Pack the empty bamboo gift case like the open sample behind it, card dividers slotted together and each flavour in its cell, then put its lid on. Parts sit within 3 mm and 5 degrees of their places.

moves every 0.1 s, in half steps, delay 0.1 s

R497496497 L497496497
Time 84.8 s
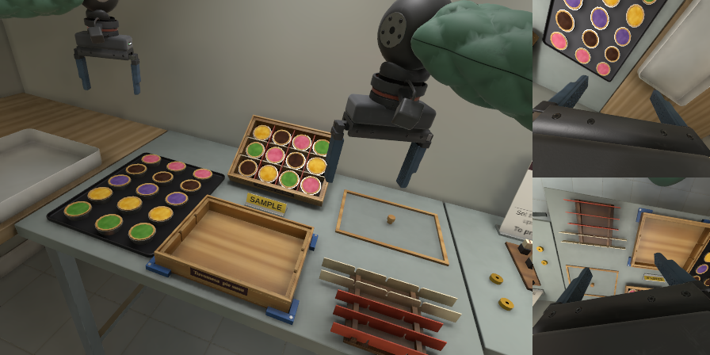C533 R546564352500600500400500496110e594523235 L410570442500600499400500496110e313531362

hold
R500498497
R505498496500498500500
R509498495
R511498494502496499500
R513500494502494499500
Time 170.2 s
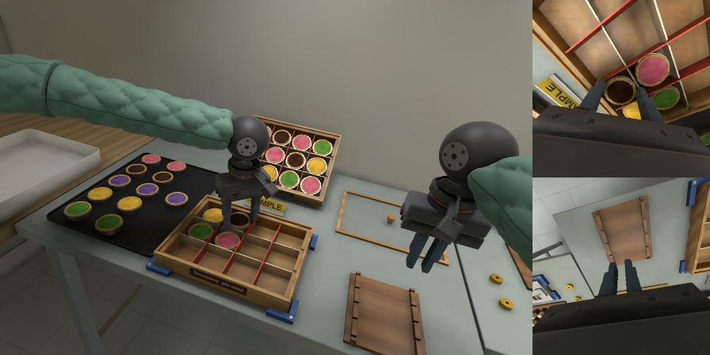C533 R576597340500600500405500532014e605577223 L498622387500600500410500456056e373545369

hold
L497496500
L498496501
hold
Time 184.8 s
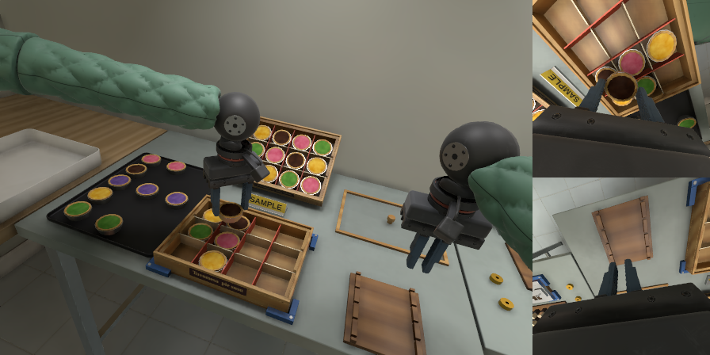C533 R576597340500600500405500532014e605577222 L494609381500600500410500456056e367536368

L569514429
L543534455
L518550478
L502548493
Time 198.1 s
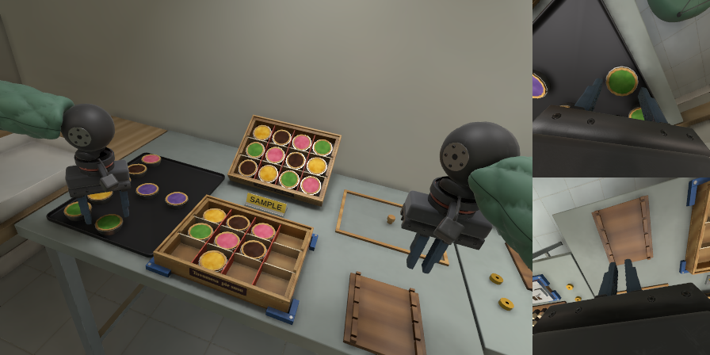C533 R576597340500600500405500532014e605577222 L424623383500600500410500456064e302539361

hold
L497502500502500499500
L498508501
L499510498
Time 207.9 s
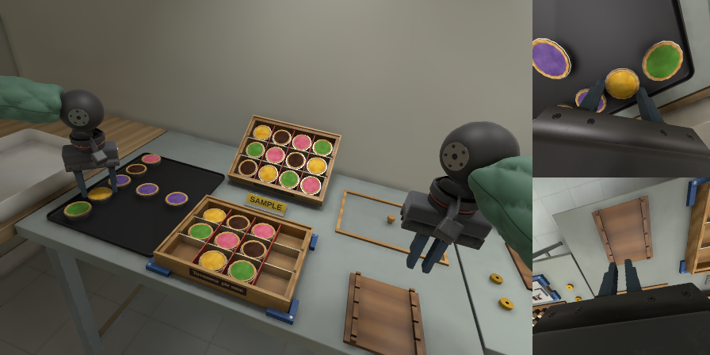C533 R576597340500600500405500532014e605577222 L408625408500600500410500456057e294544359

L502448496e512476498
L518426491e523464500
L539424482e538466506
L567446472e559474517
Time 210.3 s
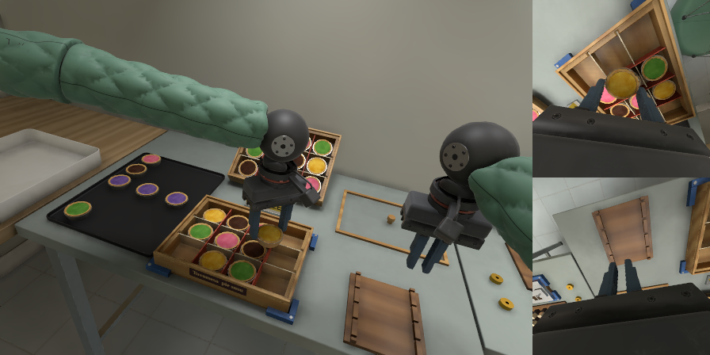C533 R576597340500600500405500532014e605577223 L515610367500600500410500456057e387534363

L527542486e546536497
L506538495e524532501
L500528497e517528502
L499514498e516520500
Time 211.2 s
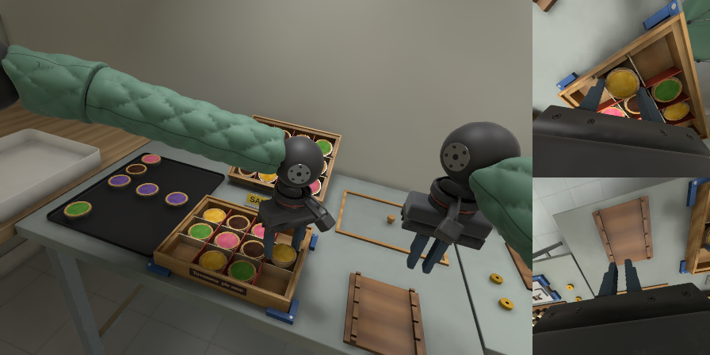C533 R576597340500600500405500532014e605577223 L521620365500600500410500456057e396539362

L499504498
L499510498
hold
hold
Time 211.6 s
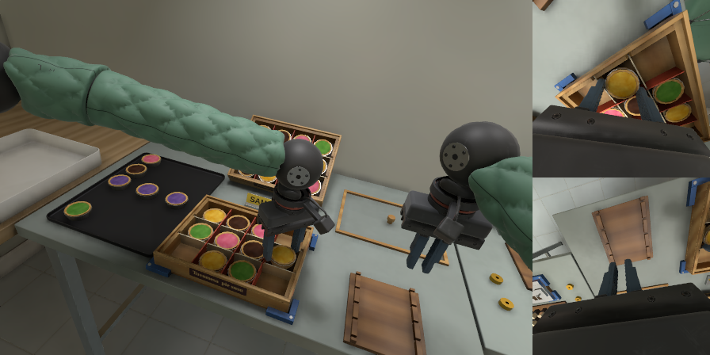C533 R576597340500600500405500532014e605577223 L521622365500600500410500456057e396540362

hold
L496498498500500500504
hold
hold
L499496498
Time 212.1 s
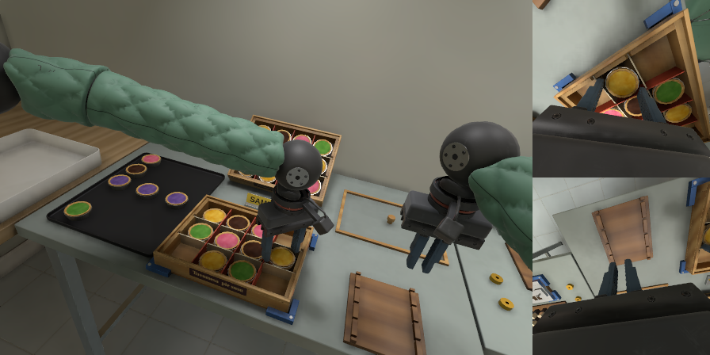C533 R576597340500600500405500532014e605577223 L521622365500600500410500456061e396540362

hold
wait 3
L491472505
L480452516
L456454538e468490508
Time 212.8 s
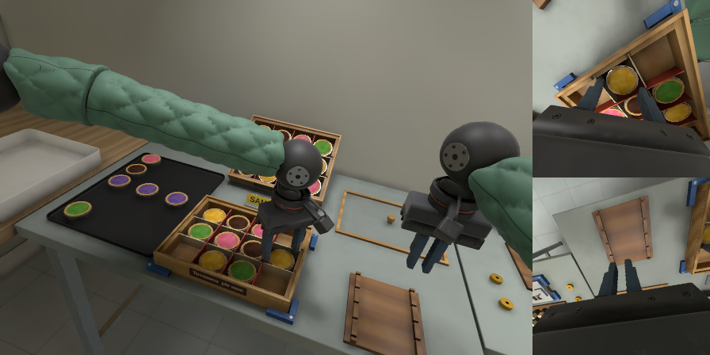C533 R576597340500600500405500532014e605577223 L520620365500600500410500456061e395540362

L434474558500500500504e451500516
L421488571e444506519
L421496571e444512519
L422498573e445514518
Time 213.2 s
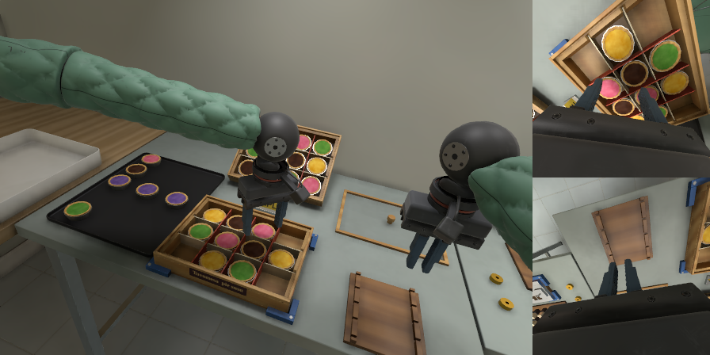C533 R576597340500600500405500532014e605577223 L508614377500600500410500456065e383537365

L421498571e446514515
L423498570e447516514
L421498571e449518513
L419498572e450518512
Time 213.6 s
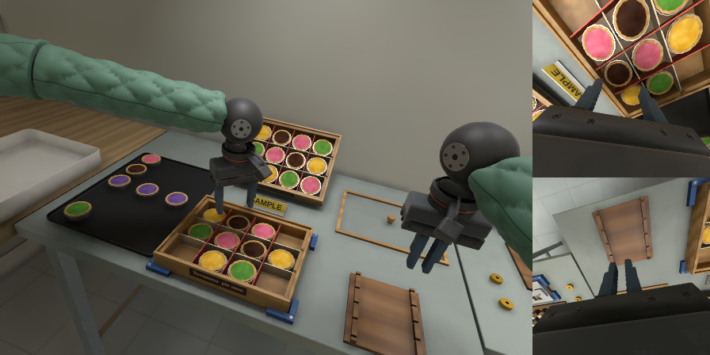C533 R576597340500600500405500532014e605577222 L492614392500600500410500456065e368538368

L419498572e452518510
L422496573e458516508
L422496573
L421498571
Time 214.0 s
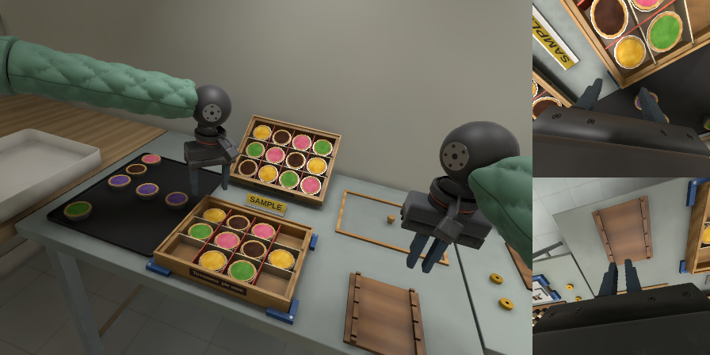C533 R576597340500600500405500532014e605577222 L475614408500600500410500456065e355539370

L423498570
L419498572e467516503
L423498570
L423496570
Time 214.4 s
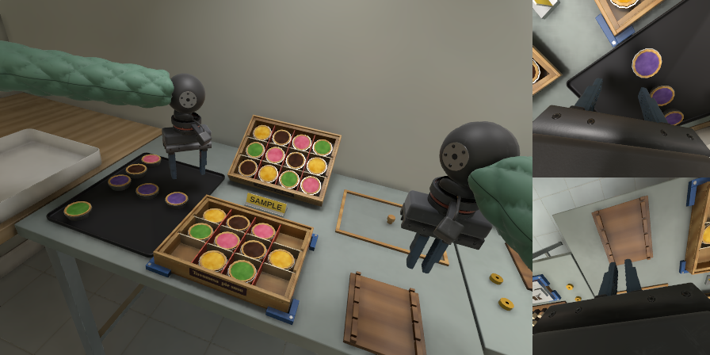C533 R576597340500600500405500532014e605577222 L458615424500600500410500456065e344542371

L421498571
L419498572e480520503
L421498571e487516503
L424500568
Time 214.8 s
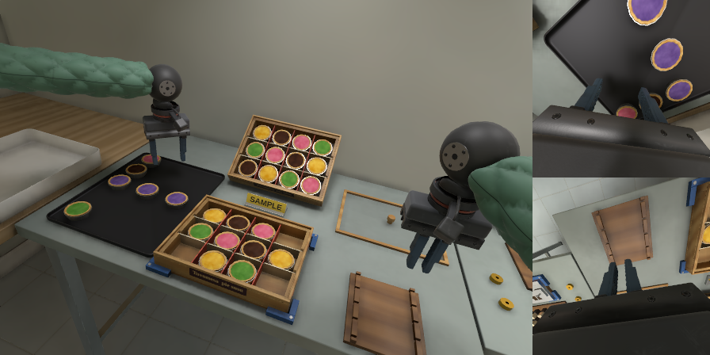C533 R576597340500600500405500532014e605577222 L442615440500600500410500456065e335545371

L429506562
L443516551
L458526537
L477528519
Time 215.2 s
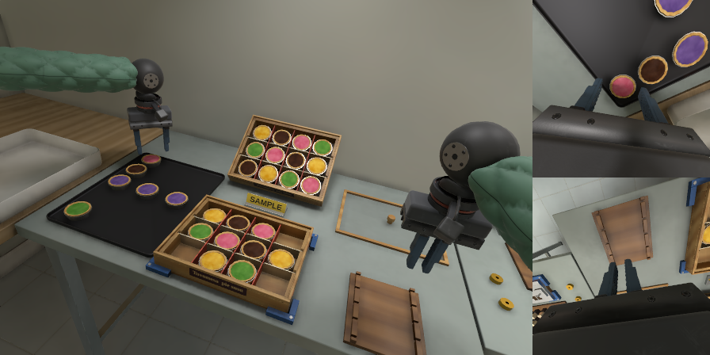C533 R576597340500600500405500532014e605577222 L427617453500600499410500456065e331549371

L491522505
L499512498e519510505
hold
hold
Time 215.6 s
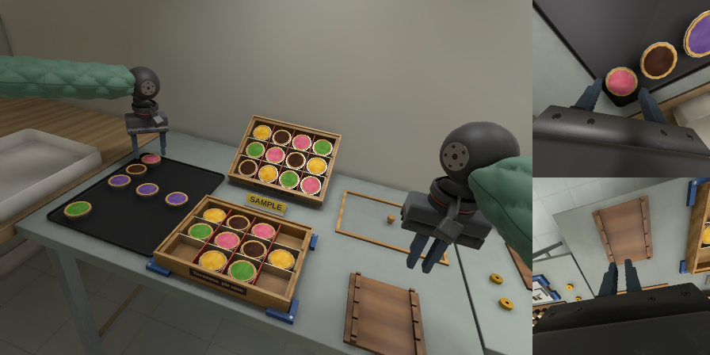C533 R576597340500600500405500532014e605577222 L424623456500600500410500456065e330552372

hold
L497504500
L498510501
L498510501
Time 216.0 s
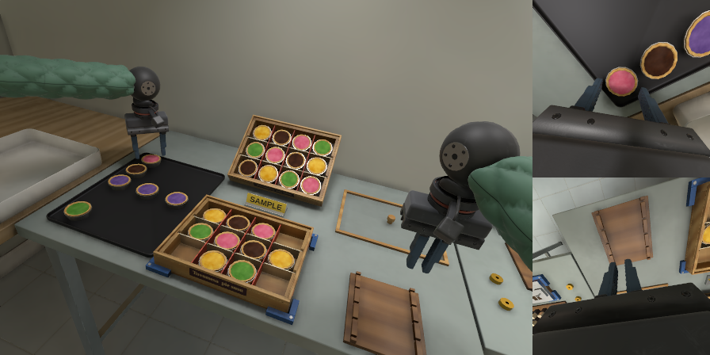C533 R576597340500600500405500532014e605577222 L424623456500600500410500456065e330552372

L499506498
L497502497
hold
hold
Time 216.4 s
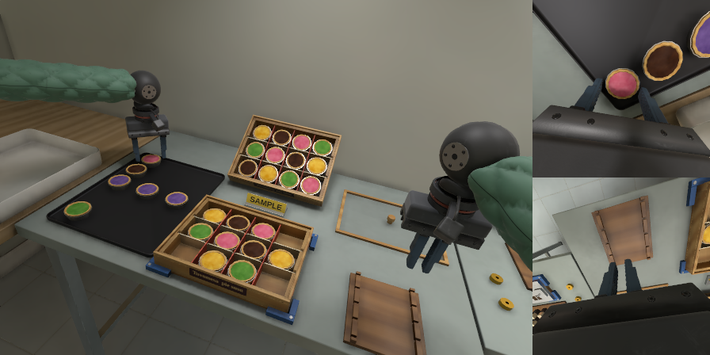C533 R576597340500600500405500532014e605577222 L424625457500600500410500456065e330553372

L499496498500500500497
L499496498500500500496
hold
L497498497502500499497
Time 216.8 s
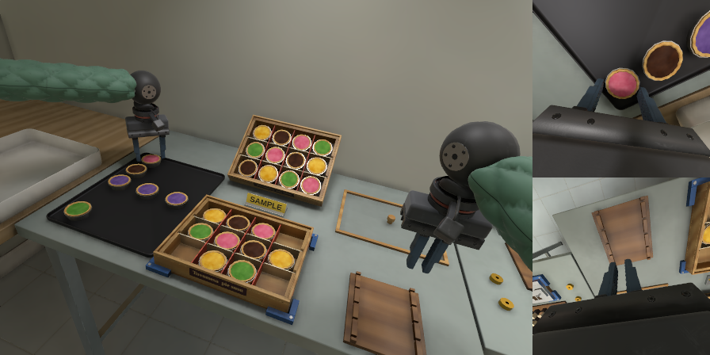C533 R576597340500600500405500532014e605577222 L424625457500600500410500456061e331553372

hold
L499496498500500500497
hold
hold
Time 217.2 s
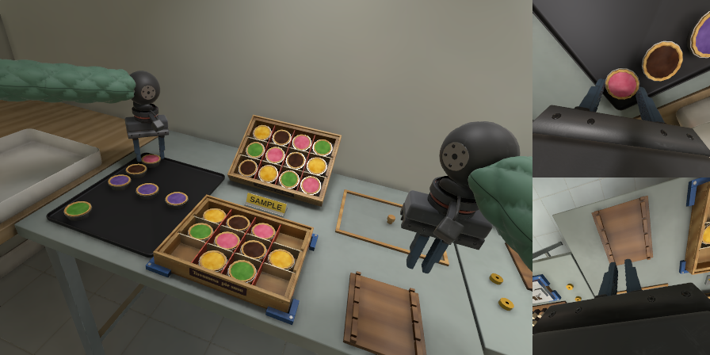C533 R576597340500600500405500532014e605577222 L424625457500600500410500456056e330553372

hold
hold
L497470497
L501444494
L515424478e520468497
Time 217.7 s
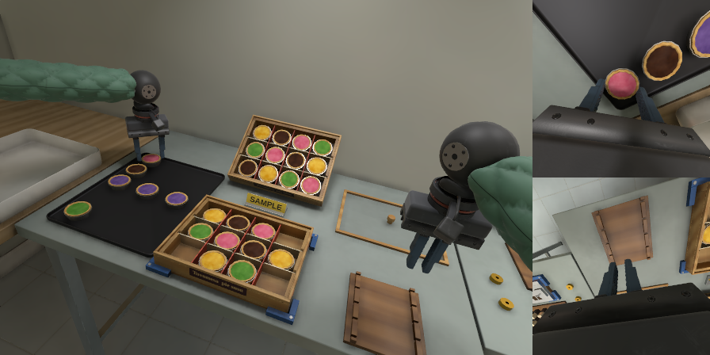C533 R576597340500600500405500532014e605577222 L424623457500600500410500456056e330552372

L533426458e521464494
L550448437e526470497
L563480422
L571494413
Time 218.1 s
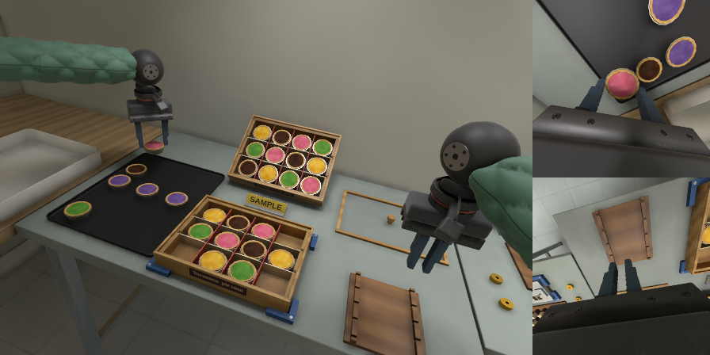C533 R576597340500600500405500532014e605577222 L431610449500600500410500456056e331544370

L571496413
L569496414e540490502
L572496411e547488501
L569496414e548492502
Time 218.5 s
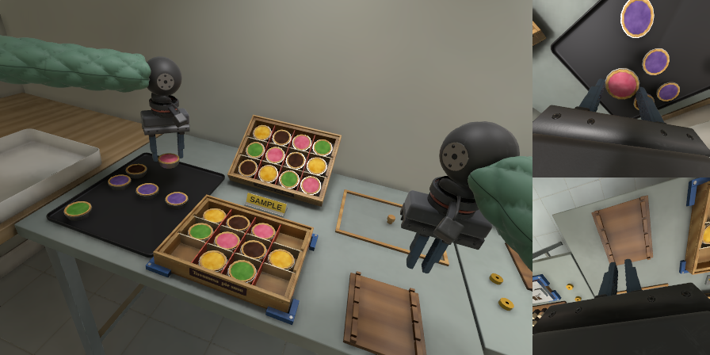C533 R576597340500600500405500532014e605577222 L447609430500600500410500456056e336540369

L571498413e551496503
L569498414e555496502
L571498413e560496501
L571496413e561496500
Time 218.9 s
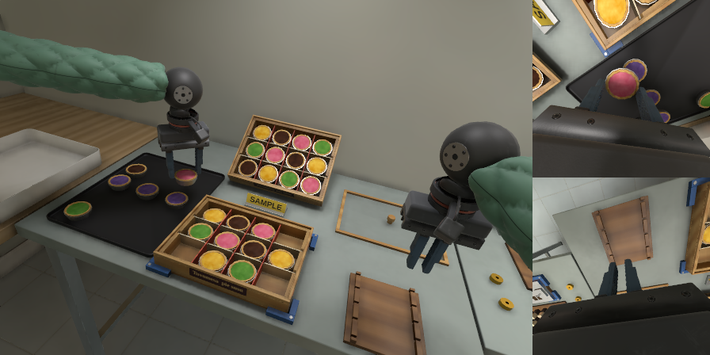C533 R576597340500600500405500532014e605577222 L462610412500600500410500456056e344537369

L568494415e563496498
L571496413e567498497
L572496411e572498497
L569498414e573500495
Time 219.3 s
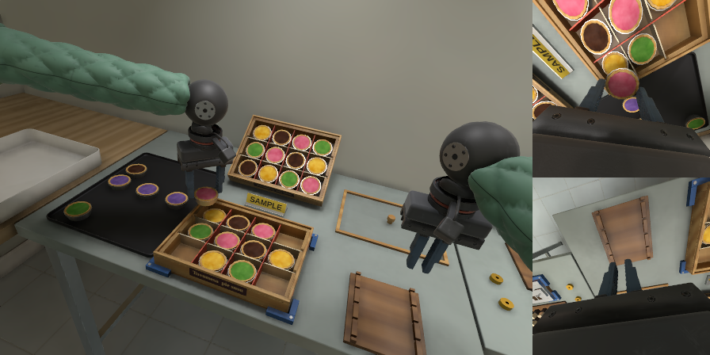C533 R576597340500600500405500532014e605577222 L478609394500600500410500456056e355533368

L571498413e576500493
L569496417e577500490
L569496414e580500487
L570496411e583502485
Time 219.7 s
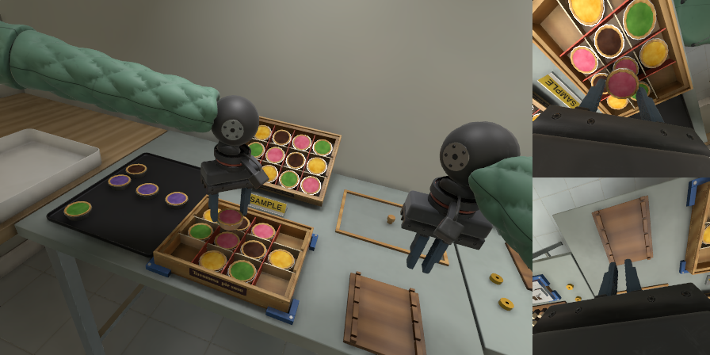C533 R576597340500600500405500532014e605577222 L493609376500600500410500456056e369531366

L571498413e583504482
L569502414e585508481
L561508423e577512482
L543526445e562522488
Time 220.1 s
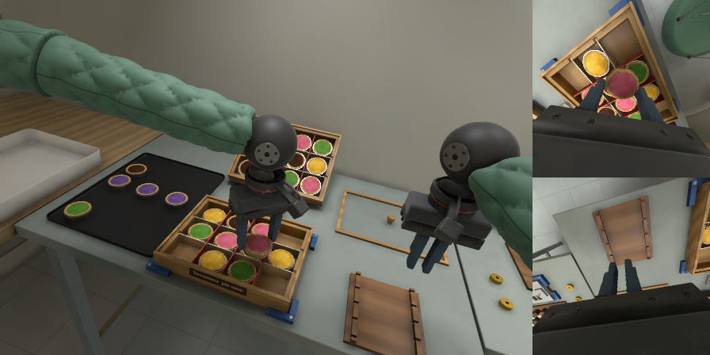C533 R576597340500600500405500532014e605577223 L509610358500600500410500456056e384530362

L522542470e544532498
L507542489e528532503
L501530494e518526503
L497514497e514518502
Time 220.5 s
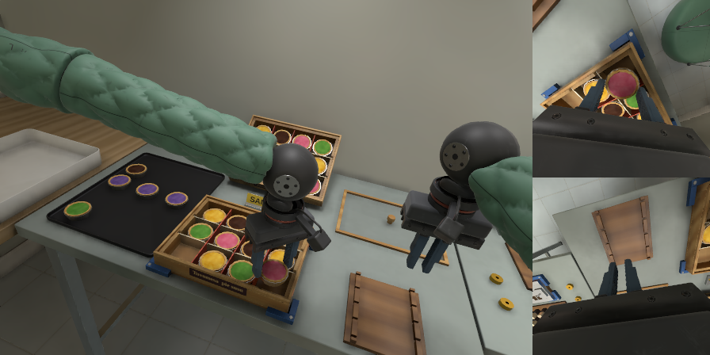C533 R576597340500600500405500532014e605577223 L515618350500600500410500456056e392533361

hold
hold
hold
L497504500
